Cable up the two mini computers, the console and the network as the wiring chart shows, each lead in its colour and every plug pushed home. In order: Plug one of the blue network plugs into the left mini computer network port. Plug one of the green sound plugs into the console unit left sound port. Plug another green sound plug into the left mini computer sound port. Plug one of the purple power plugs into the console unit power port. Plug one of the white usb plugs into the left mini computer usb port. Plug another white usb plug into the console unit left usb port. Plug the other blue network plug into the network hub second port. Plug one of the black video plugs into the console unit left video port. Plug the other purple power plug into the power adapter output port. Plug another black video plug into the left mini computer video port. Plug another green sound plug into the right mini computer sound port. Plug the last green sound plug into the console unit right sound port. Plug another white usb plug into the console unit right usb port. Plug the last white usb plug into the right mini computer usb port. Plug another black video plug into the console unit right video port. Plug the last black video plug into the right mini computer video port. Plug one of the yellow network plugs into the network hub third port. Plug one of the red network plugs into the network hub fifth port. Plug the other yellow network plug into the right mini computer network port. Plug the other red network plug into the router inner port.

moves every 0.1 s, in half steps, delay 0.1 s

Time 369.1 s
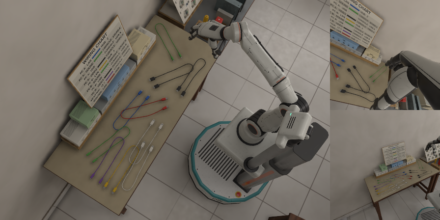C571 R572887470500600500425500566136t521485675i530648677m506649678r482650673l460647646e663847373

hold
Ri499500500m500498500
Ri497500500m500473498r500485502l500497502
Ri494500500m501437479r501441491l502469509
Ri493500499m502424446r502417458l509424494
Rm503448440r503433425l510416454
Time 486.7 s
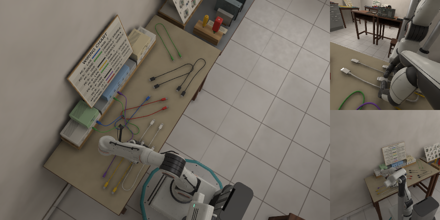C571 R495991364520589541590500456002t525549655i526580657m509564589r486561580l469559572e532883315

R458440499500468500500t501513494i503487493
R453448497500466497500t501514493i503486492
R452458499501464496500t501515493i502485492
R453468500501464499500i502485492
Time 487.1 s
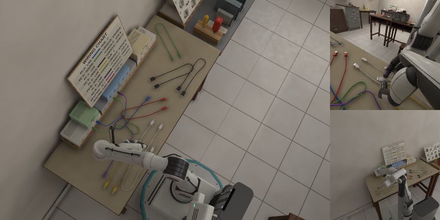C571 R485979363510589543598499479002t525549654i526580657m509564589r486561579l469559572e536882311

R455478499501464499500
R453486500501464499500
R453494500503464500500
R453498500501464501500
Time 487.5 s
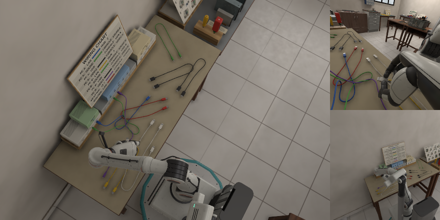C571 R474975363499589545600498506002t525549655i526580657m509564589r486561579l469559572e535882309

R455498499500462500500
R455498499500462500500
R456498500501464501500
R455500501501464501500
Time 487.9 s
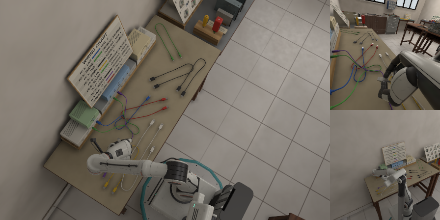C571 R463975363488589543594497533002t524549655i526580657m509564589r486561579l469559572e536882307

R453500500500464500500
R453500500500464500500
R455502501501464501500
R455504501500464503500
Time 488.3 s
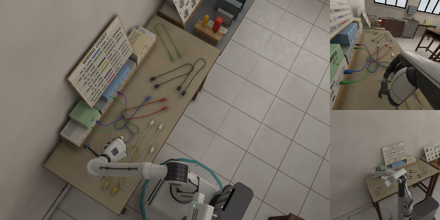C571 R451976363478589539582496557002t524549655i526580657m509564589r486561579l469559572e536882306

R451506503499462501500
R445510509501464501500
R444514516501472501500
R448518523501484501500
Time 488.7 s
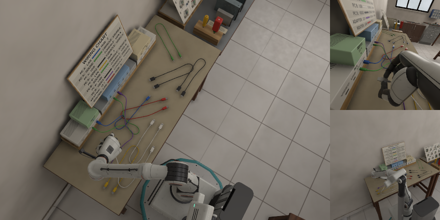C571 R439978363469589532564495577002t524549655i526580657m509564589r486561579l469559572e536882306

R465514520500492503500
R485506510
R500498503
Rt502513494i503487492
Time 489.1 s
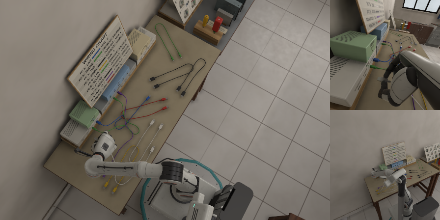C571 R432981366467589530560495580002t524549655i526580657m509564589r486561579l469559572e531883307

Rt501509496i502491495m500500499
Rt501507497i501493496
hold
R503498503
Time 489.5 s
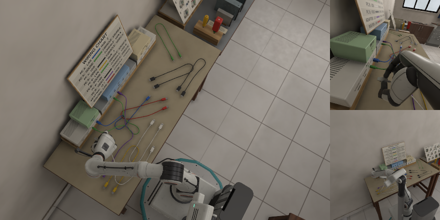C571 R432980366466589530560496580002t525549655i526580657m509564588r486561579l469559572e531883307

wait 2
R503498500
hold
R501498501
R492498506
R481496512501498501500
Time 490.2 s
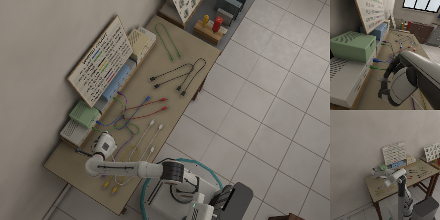C571 R432980366466589530560496580002t525549655i526581657m509564588r486561579l469559572e531883307

R475496515
R474496516
R476498516
R481496515501498501500
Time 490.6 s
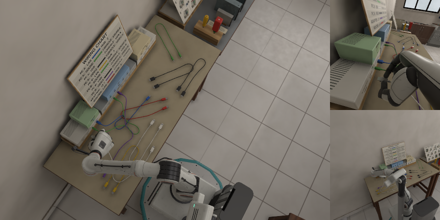C571 R427980369466589530559495580002t525549655i526581657m509564588r486561579l469559572e527885308

R486498509m500500501
R493498504
hold
hold
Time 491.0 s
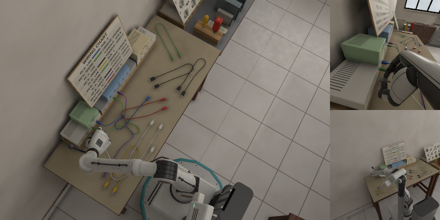C571 R423980371465589531559495581002t525549655i526581657m509564589r486561579l469559572e524886309

hold
R501498501
R500498503
R497498503
R496498504
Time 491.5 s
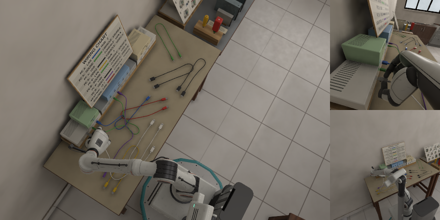C571 R423980372465588531559495581002t525549655i526581657m509564589r486561579l469559572e524886309

R496498504
R496498504
Ri501492496
Rt502509496i502490495
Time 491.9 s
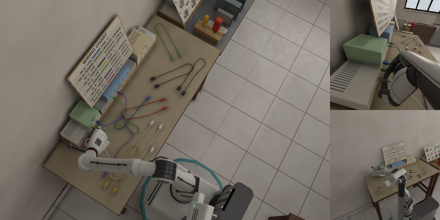C571 R422980372465589531559495581002t524549654i526581657m509564589r486561579l469559572e523886309

Rt502510496i502489494
Rt502512495i502488493
Rt503513494i503486492
Rt503515494i503485492
Rt503518492i504482490
R493498507499498501500t505527486i506474483l500500501
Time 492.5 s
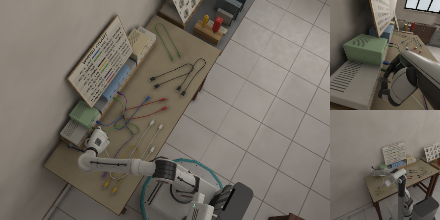C571 R422980372465588531559495581002t524549655i526580657m509564589r486561579l469559572e523886309

R488498510t505529484i506472481
R488498510503500500500t506530483i505471480
R489500509l501500500
R488500507504504501500i507470479
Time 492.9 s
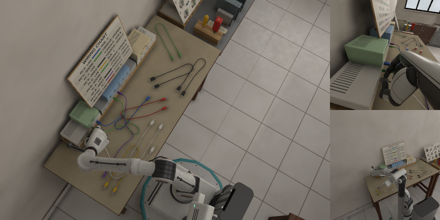C571 R421980373465588531559495581001t522550654i526581658m509564589r486561580l468559573e522887310

R486500509504506501500
R489502509504506498500
R490500507504506498500
R489500509501506499500
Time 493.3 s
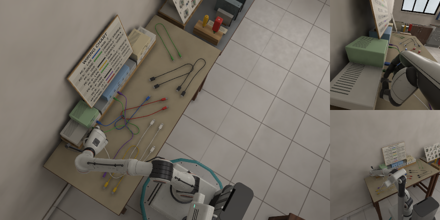C571 R420980374467587535562492578001t521550654i526581658m509564589r486561580l469559573e519888310

R488500510501506499500
R486502512503504500500
R488502510503504500500
hold
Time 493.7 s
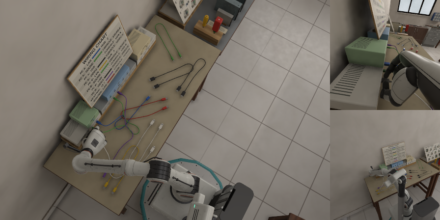C571 R419979374469587538565491575001t519550654i526581658m509564589r486561580l469559573e516890310

R490502510
hold
hold
hold
R500500503t505515493i503484491
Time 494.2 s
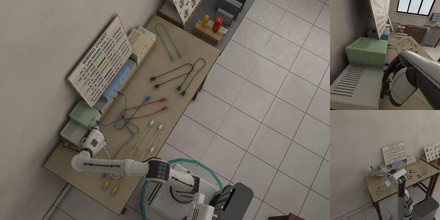C571 R419979374469587539566491574001t519551654i526581658m509564589r486561580l469559572e515890310

R499502504t500499500i500499500
Ri500501500
Rt500498500i500502500
R503502500t501498500i500503500
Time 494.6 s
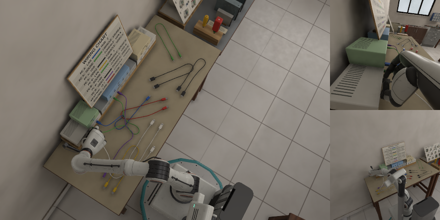C571 R419979375469587539566490575002t518549654i526581657m509564589r486561580l469559573e515890310

R510498495t500497500i499504500
R524478487t503493501i499508500m500498506r500498505l501498503
R539456479499500501500t504495501i499506500m500497510l501496505
R558446467496500502500t504498501m500498511r500496506l501498507
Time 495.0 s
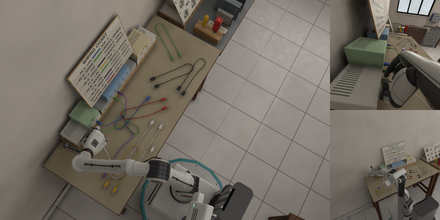C571 R421978373469587539566490575008t519545654i525586657m509563591r486560581l469558573e518889309

R574448459492500503500i500501499m499500509r500498507l500499505
R581452455490500502500t501500500i500501499r500499506l501500503
R581456455490502502500t501499500m500500503r500501505l501500502
R567464461490502502500m500500502r500500503l501500502
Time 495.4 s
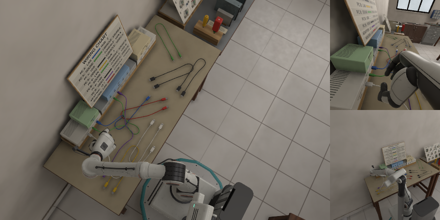C571 R435967365467588534566495575012t523543655i525591657m509562603r486557590l469556581e536882306

R551474471492502500500r500500503l500500503
R526488486
hold
R501500501l501500501
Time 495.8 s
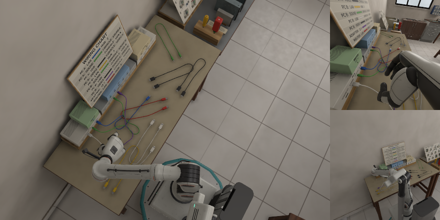C571 R446961358465589531566500575013t524542655i525591657m509561605r486557594l469556584e549879304

hold
B500501500
B500509500
B501523500
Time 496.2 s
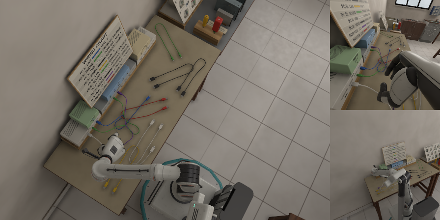C571 R446961358466589530566500575013t524542655i525591657m509561605r486557594l470556585e548879304

R498500496 B501538500
B501549500
B501554500
B501551500
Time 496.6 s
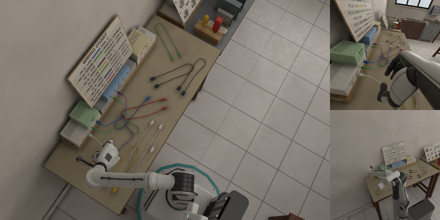C571 R438962346466589530566500575013t524542655i525591657m509561605r486557594l470556585e540879292

B501544499
B501530499
B501514500
hold
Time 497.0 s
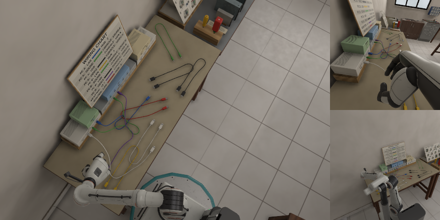C571 R427962329467589531567499574013t524542655i525591657m509561605r486557594l470556585e530879276

hold
hold
hold
hold
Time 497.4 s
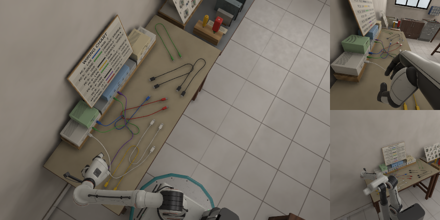C571 R427962329466589530567500575013t524542655i525591657m509561605r486557594l470556585e530879275

hold
R527506506500514500500
R551514513500526500500
R564518516500534500500
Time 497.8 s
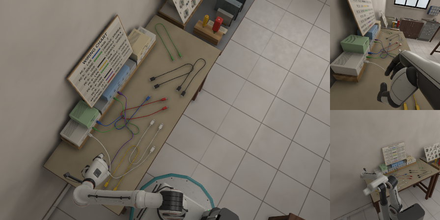C571 R429962330468589532570500572013t524542655i525591657m509561605r486557594l470556585e530879275

R568516518500536500500
R571516520500538500500
R571516520499538499500
R570514519499538499500
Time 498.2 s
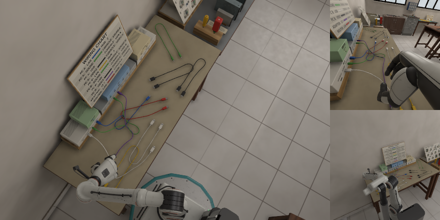C571 R444966334476589539585500552013t524542655i525591657m509561605r486557594l470556585e531879276

R570512519500540497500
R570512519500540497500
R570512519500538497500
R571510520500538500500
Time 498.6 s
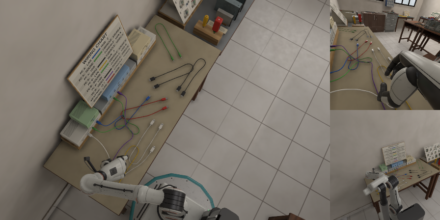C571 R459969338488589544596500526013t524542655i525591657m509561605r486557594l470556585e531879277

R570510519500538500500
R569512520500538497500
R569512520500538497500
R570516519500538497500
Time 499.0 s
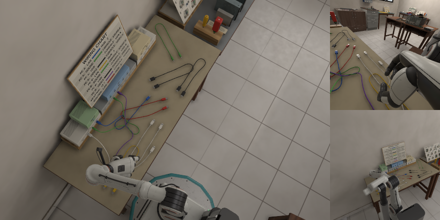C571 R475971342500589545600501499013t524542655i525591657m509561605r486557594l470556585e532879277

R570518519500538500500
R569522520500538500500
R570526522500538497500
R569532520500536497500
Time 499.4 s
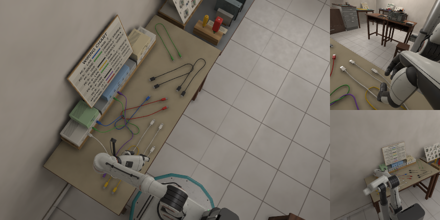C571 R491976347512589543595501470013t524542655i525591657m509561605r486557594l470556585e532879279

R564536519500536500500
R551538515500528500500
R534538510500518497500
R517524502501510499500
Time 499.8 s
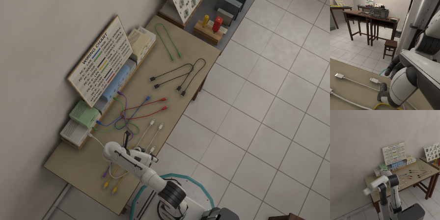C571 R504984351523589539585501447013t524542655i525591657m509561605r486557594l470556585e530879283

hold
hold
R500498500
hold
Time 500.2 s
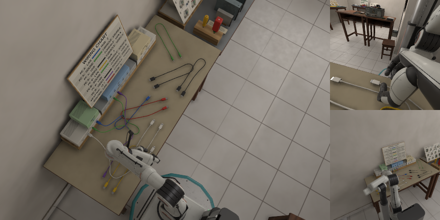C571 R507987351525589538583500444013t524542655i525591657m509561605r486557594l470556585e529880284

hold
hold
R500500500
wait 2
R500498500
hold
R506508508499502499500
R516522526497508500500
R519534532499508501500
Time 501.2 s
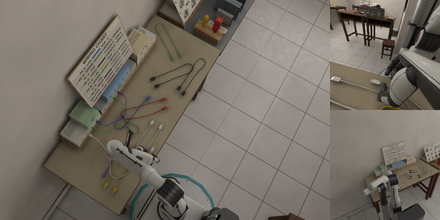C571 R507987352526589538582500443013t524542655i525591657m509561605r486557594l470556585e528880285

R513540521500506500500
R507532507
R501514501
hold
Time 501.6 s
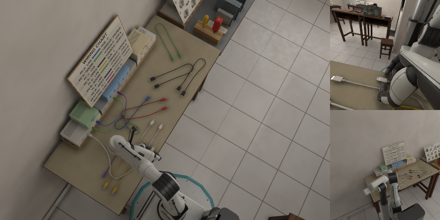C571 R510995356528589535579499439013t524542655i525591657m509561605r486557594l470556585e524882291

hold
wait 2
R501502499t500501500
hold
R501502499
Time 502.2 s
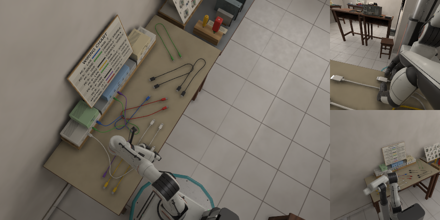C571 R510996356527589536580500439013t525542655i525591657m509561605r486557594l470556585e524882291

hold
Rt499501500
R503502500
hold
Rt499503500i500497500
Rt499505500i500495500
R501504499
Ri501495500
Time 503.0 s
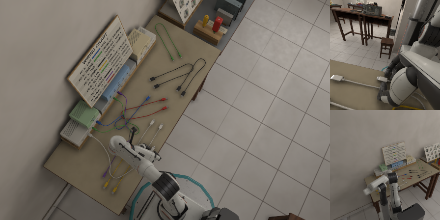C571 R510996356527589536580500440009t525544655i525588657m509561605r486557594l470556585e524882291

Ri501495500
Rt499503500i500495500
Rt499504500i500495500
Ri500495500
